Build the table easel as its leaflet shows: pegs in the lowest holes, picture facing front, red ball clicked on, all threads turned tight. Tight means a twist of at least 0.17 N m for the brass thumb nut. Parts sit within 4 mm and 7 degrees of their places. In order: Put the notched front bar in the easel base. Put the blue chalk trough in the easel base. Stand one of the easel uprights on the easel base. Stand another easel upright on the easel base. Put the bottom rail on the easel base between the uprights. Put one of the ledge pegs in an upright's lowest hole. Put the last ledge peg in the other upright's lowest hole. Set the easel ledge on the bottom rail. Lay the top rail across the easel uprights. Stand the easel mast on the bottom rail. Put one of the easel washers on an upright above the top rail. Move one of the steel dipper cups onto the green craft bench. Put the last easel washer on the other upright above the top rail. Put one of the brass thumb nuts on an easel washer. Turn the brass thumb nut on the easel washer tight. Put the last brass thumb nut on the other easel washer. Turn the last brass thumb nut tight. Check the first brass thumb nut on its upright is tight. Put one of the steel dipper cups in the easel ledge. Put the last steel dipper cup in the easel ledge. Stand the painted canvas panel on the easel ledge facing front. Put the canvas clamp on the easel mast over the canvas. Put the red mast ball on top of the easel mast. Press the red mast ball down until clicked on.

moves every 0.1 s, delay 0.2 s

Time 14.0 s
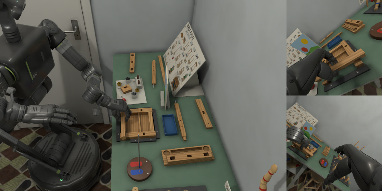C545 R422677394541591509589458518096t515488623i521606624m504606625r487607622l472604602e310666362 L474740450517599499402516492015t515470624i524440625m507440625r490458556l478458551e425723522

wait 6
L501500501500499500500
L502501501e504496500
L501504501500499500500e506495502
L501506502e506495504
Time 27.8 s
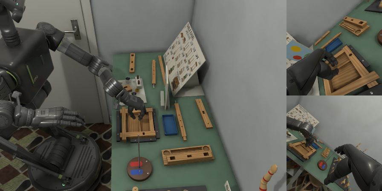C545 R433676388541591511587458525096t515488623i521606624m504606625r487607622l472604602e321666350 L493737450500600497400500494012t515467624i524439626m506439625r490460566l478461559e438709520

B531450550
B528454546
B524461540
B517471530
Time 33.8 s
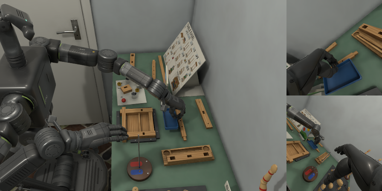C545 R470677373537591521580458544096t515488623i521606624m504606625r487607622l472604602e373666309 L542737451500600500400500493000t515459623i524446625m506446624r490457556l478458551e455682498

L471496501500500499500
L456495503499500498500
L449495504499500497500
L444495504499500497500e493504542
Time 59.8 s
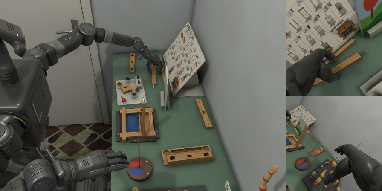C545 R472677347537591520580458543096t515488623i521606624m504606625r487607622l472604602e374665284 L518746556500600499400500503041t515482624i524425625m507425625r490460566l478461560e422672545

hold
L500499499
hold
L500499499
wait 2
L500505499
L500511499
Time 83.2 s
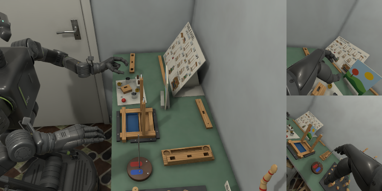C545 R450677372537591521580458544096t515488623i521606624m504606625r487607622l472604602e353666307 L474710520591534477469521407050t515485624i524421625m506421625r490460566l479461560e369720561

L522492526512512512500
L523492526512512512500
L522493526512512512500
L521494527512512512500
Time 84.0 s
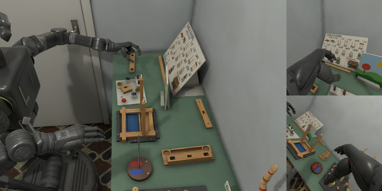C545 R450677372537591520580458544096t515488623i521606624m504606625r487607622l472604602e353666307 L490707541565569467433531433050t515485624i524421625m506421625r490460566l479461560e373692576

L507510529512512511500
L502515530512512511500
L498519532512512512500
L493525533512513512500
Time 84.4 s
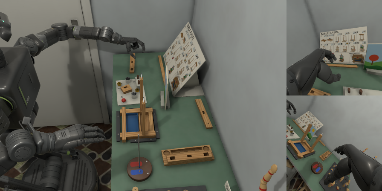C545 R450677372537591520580458544096t515488623i521606624m504606625r487607622l472604602e353666307 L494709552547583471418529451050t515485624i524421625m506421625r490460566l479461560e376686577

L489529533512513512500
L487531534512513512500
L487531534512512512500
L487531533512513512500
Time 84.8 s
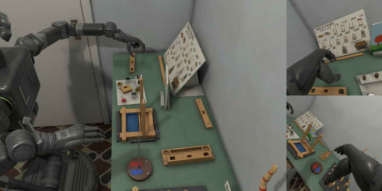C545 R451677372537591521580458544096t515488623i521606624m504606625r487607622l472604602e353666307 L491719565528593478407521470050t515485624i524421625m506421625r490460566l479461560e377684578

L487532533513513512500
L488533531512512511500
L489534528511510510500
L492532518507507507500
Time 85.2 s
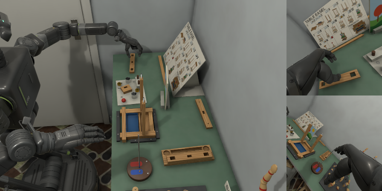C545 R450677372537591520580458544096t515488623i521606624m504606625r487607622l472604602e353666307 L485731579510599490401509489050t515485624i524421625m506421625r490460566l479461560e379685577

L496528508e505505497
L499517502
L500506500501500500500
L501500500
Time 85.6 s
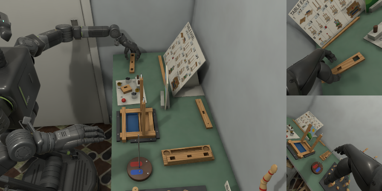C545 R451677372537591520580458544096t515488623i521606624m504606625r487607622l472604602e353666307 L481744587500600499400500499050t515485624i524421625m506421625r490460566l479461560e382688575

hold
hold
L500506499
L500512498500500499500
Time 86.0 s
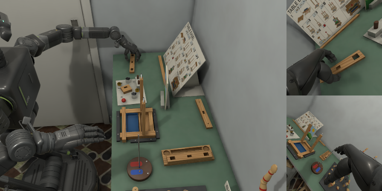C545 R451677372537591520580458544096t515488623i521606624m504606625r487607622l472604602e353666307 L481746588500600500400500499050t515485624i524421625m506421625r490460566l479461560e382688575

L500515498
L501511499
L501506500
hold
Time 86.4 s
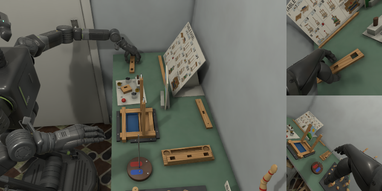C545 R451677372537591520580458544096t515488623i521606624m504606625r487607622l472604602e353666307 L481750587500600500400500499050t515485624i524421625m506421625r490460566l479461560e382689574

hold
Lt500496500i500503500m500503500
Lt500494500i500505500m500505500
Li500505500m500505500
Lt500495500i500505500m500505500
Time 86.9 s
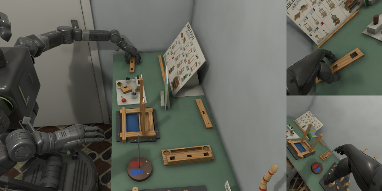C545 R451677372537591520580458544096t515488623i521606624m504606625r487607622l472604602e353666307 L481751587500600500400500499046t515483624i524422625m506422625r490460566l479461560e382690574

Lt500496500i500505500m500505500
Lt500496500i500505500m500505500
Lt500496500i500505500m500505500
Lt500495500i500505500m500505500
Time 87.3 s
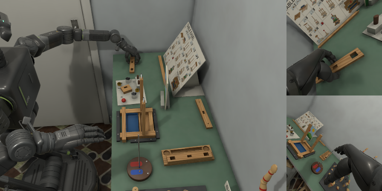C545 R451677372537591520580458544096t515488623i521606624m504606625r487607622l472604602e353666307 L481751587500600500400500499034t515478625i524429625m506429625r490460566l479461560e382690574

Lt500499500i500506500m500502500
Lt500495499i499502499m500502499
Lt501486496i499505498m500505497r500500498l500499498
Lt502477493i499508497m500509496r500500497l501500497
L500499499t502478493i499510497m500510496r500500497l501499497
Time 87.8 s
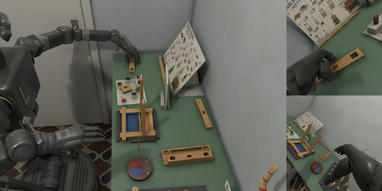C545 R451677372537591520580458544096t515488623i521606624m504606625r487607622l472604602e353666307 L481751587500600500400500499029t515477625i524433625m506433625r490460566l479461560e382690574

L500494499t502479494i498511497r500500497l501499497
L500489499r500500497
L501481498r500500497l500500498
L501476496i499511497r500500497l500500498
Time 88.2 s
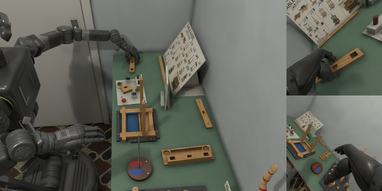C545 R451677372537591520580458544096t515488623i521606624m504606625r487607622l472604602e353666307 L481751587500600500400500499027t515474624i524433625m507432625r490460562l479460555e382690574

L501473495
L501475495r500499497l500499498
L501483497
hold
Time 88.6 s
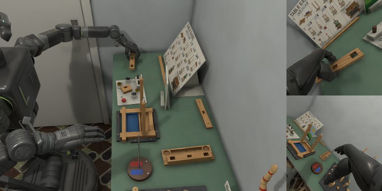C545 R451677372537591520580458544096t515488623i521606624m504606625r487607622l472604602e353666307 L482742586501600500400501499027t515474624i524433625m507432625r490460559l479460553e381687575

Lr499499499l500499499
hold
hold
Lr500498499
hold
L500498498
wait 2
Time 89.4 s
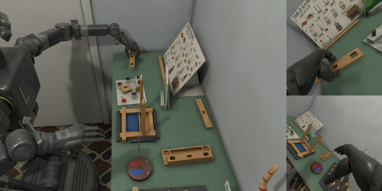C545 R451677372537591520580458544096t515488623i521606624m504606625r487607622l472604602e353666307 L482739585500600500400500499027t515474624i524433625m507432625r490457556l478458551e381686576

hold
L500489489500501500500
L500477478
L500466467499502500500
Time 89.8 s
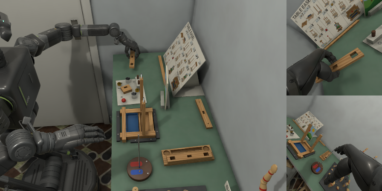C545 R451677372537591520580458544096t515488623i521606624m504606625r487607622l472604602e353666307 L482739585500600500400500499027t515474624i524433625m507432625r490457556l478458551e381686576

L500461462499503500500
L501459460499503500500
L501459459499503500500
L501459459499503500500
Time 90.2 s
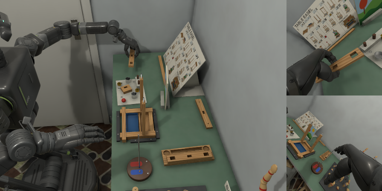C545 R451677372537591520580458544096t515488623i521606624m504606625r487607622l472604602e353666307 L482728574501600499400501502027t515474624i524433625m507432625r490457556l478458551e380683577

L501459460499503500500e510490498
L501458459499503500500
L500458459
L500459459499503500500
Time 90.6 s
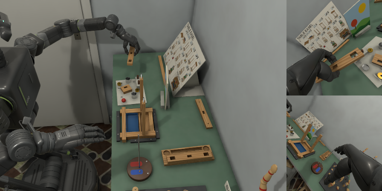C545 R451677372537591520580458544096t515488623i521606624m504606625r487607622l472604602e353666307 L482712558501600498400501506027t515474624i524433625m507432625r490457556l478458551e383680576

L501459459499503500500
L501461458
L502462456499502500500
L503466454499502500500
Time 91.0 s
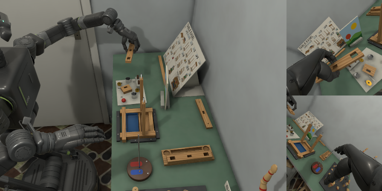C545 R451677372537591520580458544096t515488623i521606624m504606625r487607622l472604602e353666307 L482696542501600497400501510027t515474624i524433625m507432625r490457556l478458551e390676574

L504470452
L504475450
L505478447e532486476
L505482446
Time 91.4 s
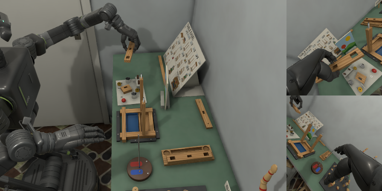C545 R451677372537591520580458544096t515488623i521606624m504606625r487607622l472604602e353666307 L483683524501600496401501512027t515474624i524433625m507432625r490457556l478458551e402673567

L506483445500499500500
L507485446
L508487446500498500500
L510491445500497500500
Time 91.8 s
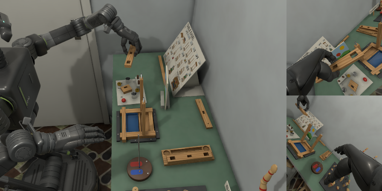C545 R451677372537591520580458544096t515488623i521606624m504606625r487607622l472604602e353666307 L485675503501600496401501511027t515474624i524433625m507432625r490457556l478458551e415668557

L512494445500495500500
L514498446501494500500e524486455
L516501446501493500500
L518503447501492500500
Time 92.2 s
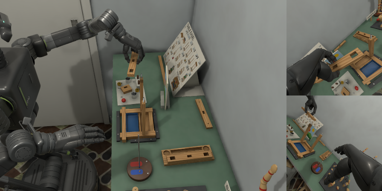C545 R451677371537591520580458544096t515488623i521606624m504606625r487607622l472604602e353666307 L489672481501600497400501507027t515474624i524433625m507432625r490457556l478458551e426663541

L518506450501492500500
L514510460501494499500
L509513473501496499500
L504510488
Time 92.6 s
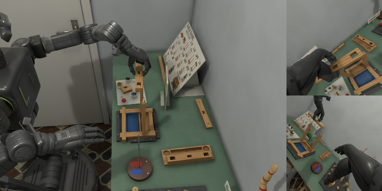C545 R451677371537591521580458544096t515488623i521606624m504606625r487607622l472604602e353666307 L497673460500600499400500497027t515474624i524433625m507432625r490457556l478458551e434658521

L501504497
hold
hold
hold
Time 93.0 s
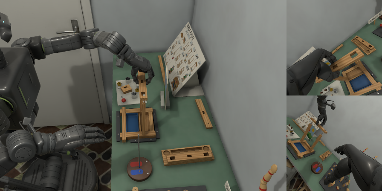C545 R451677371537591521580458544096t515488623i521606624m504606625r487607622l472604602e354666307 L499677453500600500400500493027t515474624i524433625m507432625r490457556l478458551e436659514

hold
hold
L499498502
hold
